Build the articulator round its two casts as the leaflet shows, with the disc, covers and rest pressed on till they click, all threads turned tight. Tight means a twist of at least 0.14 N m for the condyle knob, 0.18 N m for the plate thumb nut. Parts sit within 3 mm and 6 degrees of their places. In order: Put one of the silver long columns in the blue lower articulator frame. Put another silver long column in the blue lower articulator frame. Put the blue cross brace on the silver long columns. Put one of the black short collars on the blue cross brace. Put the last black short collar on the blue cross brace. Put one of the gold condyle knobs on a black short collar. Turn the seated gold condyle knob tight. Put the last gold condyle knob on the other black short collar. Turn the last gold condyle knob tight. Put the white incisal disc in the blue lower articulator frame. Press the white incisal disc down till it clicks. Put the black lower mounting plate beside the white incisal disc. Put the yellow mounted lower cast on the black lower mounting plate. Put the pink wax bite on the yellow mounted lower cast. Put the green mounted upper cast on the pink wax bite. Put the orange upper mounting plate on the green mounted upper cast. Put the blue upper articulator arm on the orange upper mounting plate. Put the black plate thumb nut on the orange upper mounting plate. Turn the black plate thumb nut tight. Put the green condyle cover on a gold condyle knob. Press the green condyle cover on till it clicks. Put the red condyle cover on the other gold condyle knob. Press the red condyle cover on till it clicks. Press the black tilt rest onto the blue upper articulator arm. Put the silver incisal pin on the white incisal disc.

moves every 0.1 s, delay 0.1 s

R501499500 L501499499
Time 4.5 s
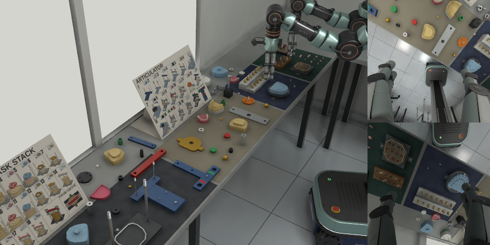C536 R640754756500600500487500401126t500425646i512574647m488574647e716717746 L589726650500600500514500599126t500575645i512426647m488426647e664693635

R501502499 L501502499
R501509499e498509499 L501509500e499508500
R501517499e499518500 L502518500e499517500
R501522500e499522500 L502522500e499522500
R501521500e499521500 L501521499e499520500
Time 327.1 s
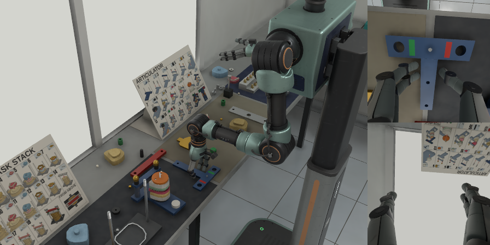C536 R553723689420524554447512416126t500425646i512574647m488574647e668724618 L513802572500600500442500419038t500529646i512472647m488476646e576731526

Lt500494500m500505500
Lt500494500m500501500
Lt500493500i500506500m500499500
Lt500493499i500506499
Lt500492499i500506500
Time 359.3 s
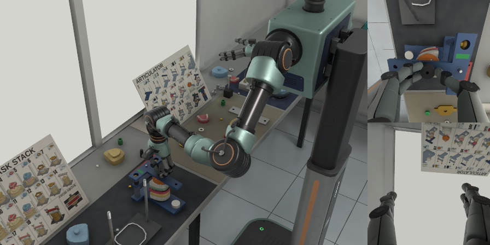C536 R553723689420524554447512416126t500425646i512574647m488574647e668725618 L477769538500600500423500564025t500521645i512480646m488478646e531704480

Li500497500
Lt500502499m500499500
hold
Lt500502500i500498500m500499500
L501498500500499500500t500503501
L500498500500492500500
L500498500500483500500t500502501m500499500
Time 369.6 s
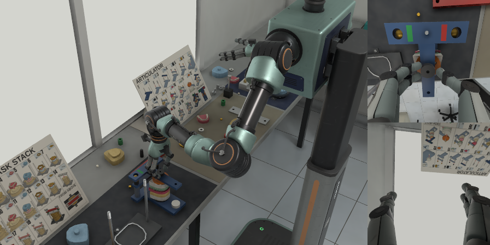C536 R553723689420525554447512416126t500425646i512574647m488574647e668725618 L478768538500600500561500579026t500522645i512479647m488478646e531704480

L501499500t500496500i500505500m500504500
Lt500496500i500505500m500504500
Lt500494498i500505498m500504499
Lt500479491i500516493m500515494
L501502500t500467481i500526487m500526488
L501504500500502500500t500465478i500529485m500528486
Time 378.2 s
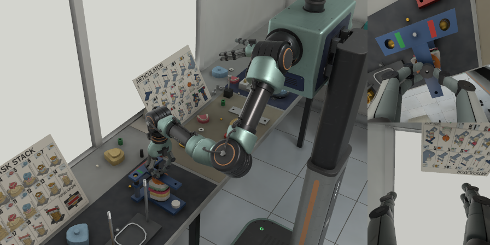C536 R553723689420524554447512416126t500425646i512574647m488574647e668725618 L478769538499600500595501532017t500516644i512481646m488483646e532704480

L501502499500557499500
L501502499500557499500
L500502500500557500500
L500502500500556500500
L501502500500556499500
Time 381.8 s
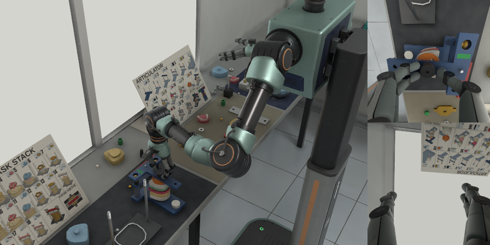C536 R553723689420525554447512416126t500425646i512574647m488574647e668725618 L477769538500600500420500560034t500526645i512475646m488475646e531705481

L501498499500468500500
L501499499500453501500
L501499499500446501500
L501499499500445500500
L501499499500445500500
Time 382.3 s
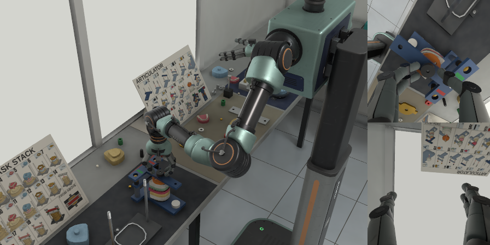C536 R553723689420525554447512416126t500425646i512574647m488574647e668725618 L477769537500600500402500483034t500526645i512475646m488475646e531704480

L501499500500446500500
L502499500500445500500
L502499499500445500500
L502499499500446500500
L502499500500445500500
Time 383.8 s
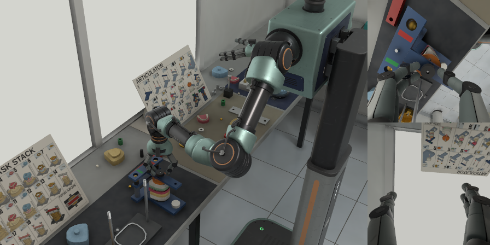C536 R553723689420525554447512416126t500425646i512574647m488574647e668725618 L478769538500600500600500505034t500526645i512475646m488475646e532704480

L501499500500444500500
L500499500500447500500t500497500i500503500m500503500
L500499500500456501500t500496500i500504500m500504500
L501499501500468501500m500504501
L501499500500482500500t500496501i500504501m500504501
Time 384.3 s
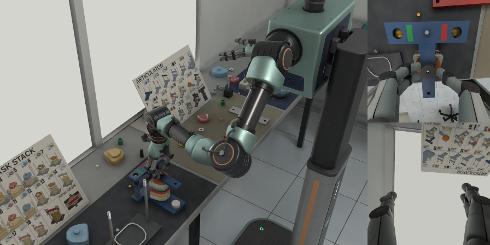C536 R553723689420525554447512416126t500425646i512574647m488574647e668725618 L478769538500600500561500579027t500523645i512478646m488478646e532704480

L501499500500494500500t500496500i500504500m500504500
Lt500496500i500505500m500506500
Lt500499500i500505500m500501500
Lt500486495i500510497m500511496
L502501501t500472486i500521491m500522490
L502503501500502500500t500463477i500529485m500530485
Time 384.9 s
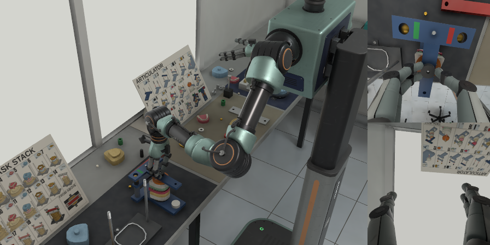C536 R553723689420525554447512416126t500425646i512574647m488574647e668725618 L477769538500600500557500582020t500519645i512482647m488482647e532705480

L501503500500507500500t500465478
L501502500500515500500m500530486
L501502500500529500500
L501502499500541499500
L501501499500547499500
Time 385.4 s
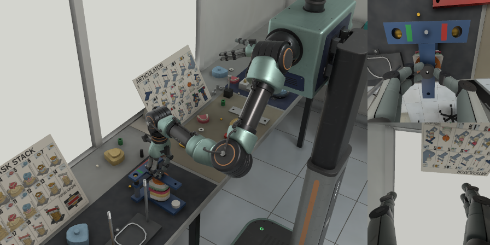C536 R553723689420524554447512416126t500425646i512574647m488574647e668725618 L478769538499600500579501561017t500517644i512483646m488482646e532705480

L501501499500550499500
L501502499500549500500
L501502499500549500500
L501501499500549499500
L500501499500550499500
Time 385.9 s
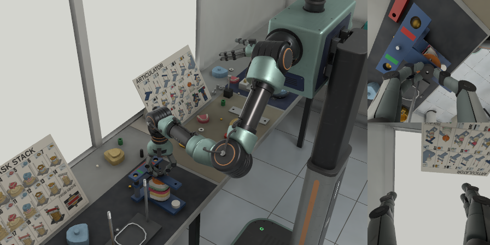C536 R553723689420524554447512416126t500425646i512574647m488574647e668725618 L478769537499600499597501477017t500517644i512483646m488482646e532704480

L500501499500549499500
L501502499500549499500
L500502500500550500500
L500501500500548500500
L500501500500544500500
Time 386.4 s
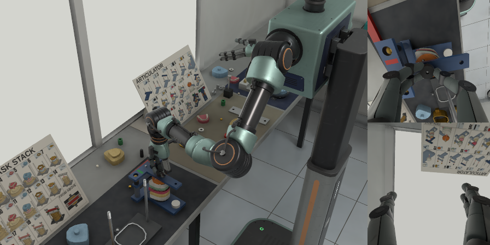C536 R553723689420524554447512416126t500425646i512574647m488574647e668725618 L478769537499600500543500410017t500517644i512483646m488482646e532704479

L500501500500540499500
L501501500499532500500
L501501500499525500500
L501501500500522500500
L500501500500522500500
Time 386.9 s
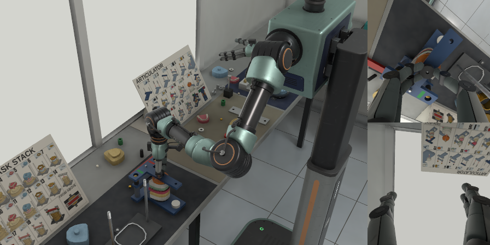C536 R553723689420524554447512416126t500425646i512574647m488574647e668725618 L477769537500600500484500401017t500517644i512483646m488482646e532704479

L500501500500522500500
L501501500500522500500
L501501500499522500500
L501501501499522500500
L501501501500522500500
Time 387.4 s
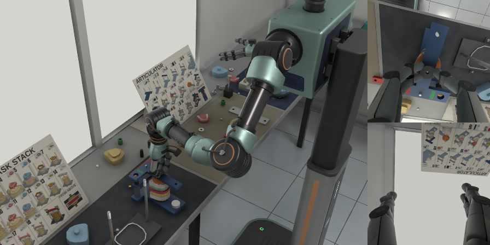C536 R553723689420524554447512416126t500425646i512574647m488574647e668725618 L477769537500600500447500415017t500517644i512483646m488482646e532704480

L501501500500521500500
L501501500500516500500
L501501501500511500500
L501501501499508500500
L501501501499508500500
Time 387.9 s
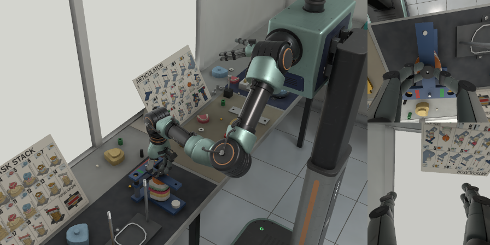C536 R553723689420524554447512416126t500425646i512574647m488574647e668725618 L477770537500600500426500433017t500517644i512483646m488483646e531704480

L501499500500498500500
hold
hold
hold
hold
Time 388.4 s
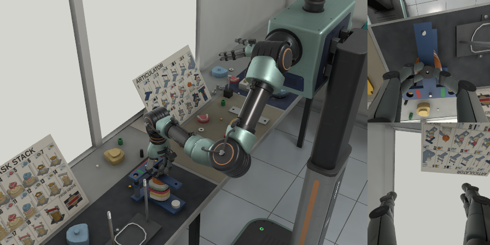C536 R553723689420525554447512416126t500425646i512574647m488574647e668725618 L477769537501600500426501433017t500517644i512483646m488482646e531704480

L501501500500505501500
L501502500500510501500
L501502500500513501500
L501502500500515501500t500466480i500529485
L500502500500520500500
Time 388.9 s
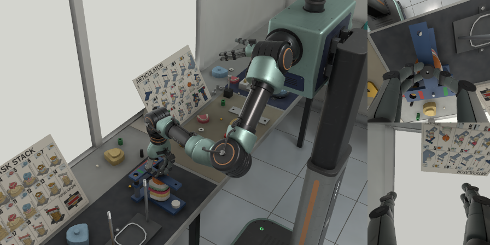C536 R553723689420524554447512416126t500425646i512574647m488574647e668724618 L477770537499600501416500446017t500517644i512483646m488483646e531704479

L500502500499523500500
L501502500499517500500
hold
L501502500
hold
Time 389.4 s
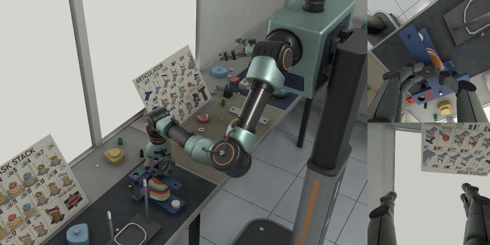C536 R553723689420524554447512416126t500425646i512574647m488574647e668725618 L477770537500600500406500466017t500517644i512483646m488483646e531704480

L501502500500500501500
L501501500500495501500
L500500500500490500500
L500500500500492500500
hold
hold
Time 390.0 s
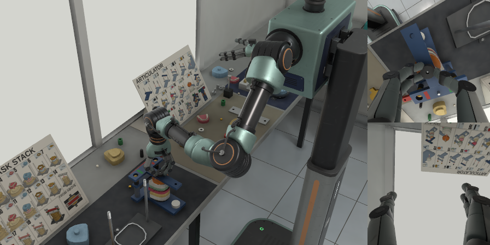C536 R553723689420525554447512416126t500425646i512574647m488574647e668725618 L477769537500600500410500457017t500517644i512483646m488483646e531704480

Lt500474486i500522490m500523490
Lt500491497i500508498m500508498
Lt500501500i500499500m500499500
Lt500502500i500498500m500498500
Lt500502500i500497500m500497500
Lt500503500i500496500m500496500
Lt500506500i500494500m500494500
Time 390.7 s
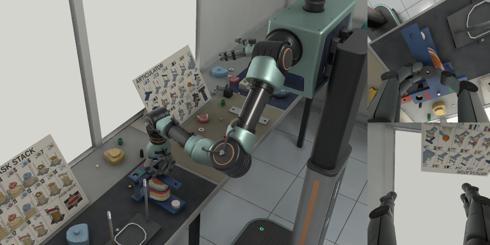C536 R553723689420525554447512416126t500425646i512574647m488574647e668725618 L477770537500600500410500457025t500521645i512479646m488479646e531704480

Li500493500m500494500
Li500496500m500497500
Lt500502501
L501497500
L501486500
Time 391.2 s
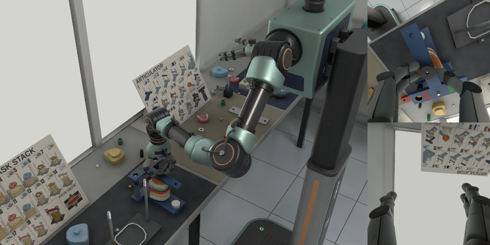C536 R553723689420525554447512416126t500425646i512574647m488574647e668725618 L477770537500600500410500457036t500527645i512474646m488474646e531704480

L502475501500499500500
L504473504500498500500
L505476508500496500500
L508484515500493500500
L512493522500490500500
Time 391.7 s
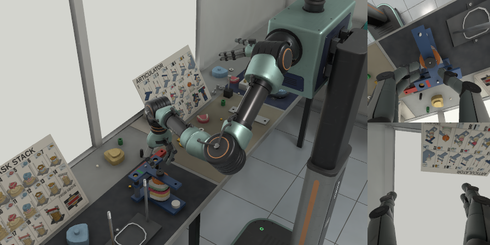C536 R553723689420524554447512416126t500425646i512574647m488574647e668725618 L478758540499600500413499451036t500527646i512474646m488474646e527698477

L516503531500486500500
L519510536500483500500
L521517541500482500500
L522521541500482500500
L523525541500481500500
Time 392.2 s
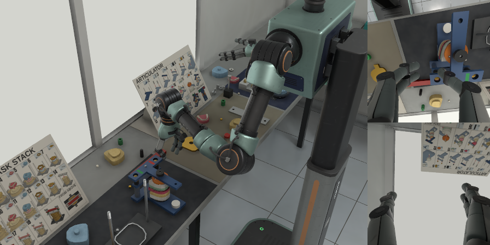C536 R553723689420525554447512416126t500425646i512574647m488574647e667725618 L488765559500600500431500428036t500527646i512474646m488474646e542725504

L521527540499481501500
L519529537499483501500
L518531534500485500500
L515532527500488500500
L510531519500491501500
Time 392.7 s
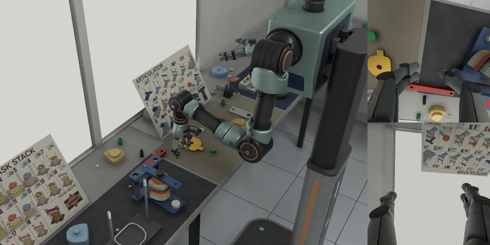C536 R553723689420525554447512416126t500425646i512574647m488574647e667725618 L498781578500600499455499410036t500527646i512474646m488474646e561733532

L506528511501494501500
L504522505501497501500
L502512501
hold
L500499499500500500500
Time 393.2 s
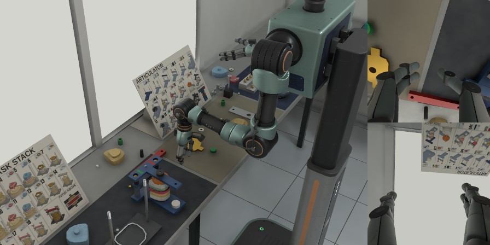C536 R553723689420525554447512416126t500425646i512574647m488574647e668725618 L499791582499600499461499408036t500527646i512474646m488474646e564733535

hold
B500499500
B498492500
B495479501
B491463502
B488451503
